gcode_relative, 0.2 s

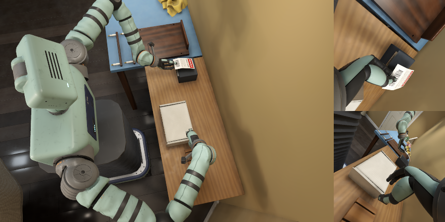R 474 -129 153, 0 0 -100, 1 100 0, 40, tips 13 13 104, 18 65 105, 4 66 105. L 498 315 131, 99 -15 0, 0 0 100, 0, tips 13 -33 104, 15 -42 105, 3 -40 105. Base. Camera 325 -317 1127, 7 34 -94, 98 -20 0

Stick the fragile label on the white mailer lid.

T1 G91 G1 X0.0 Y0.0 Z0.0 A0.0 B0.0 C0.0 S40.3
T2 G91 G1 X-3.5 Y-15.2 Z11.2 A0.1 B0.9 C0.6 S0.0
